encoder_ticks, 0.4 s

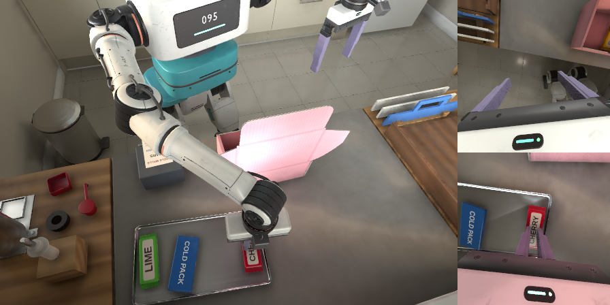R joints 94 12 -109 38 -73 82 -130, 637 -187 792, 0 0 -100, 44 90 0, 17. L joints -17 123 33 119 123 -85 42, 353 308 966, 0 0 -100, 0 -100 0, 128. Torso joints 248. Base. Camera 752 -346 1473, -46 32 -83, 55 83 2
3115,2188,805,2477,1218,2978,567,17,1853,3448,2425,3397,3452,1077,2523,128,248,0,0,2048

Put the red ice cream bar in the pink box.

3122,2227,802,2532,1212,2968,581,17,1852,3450,2426,3395,3453,1077,2522,128,248,0,0,2048
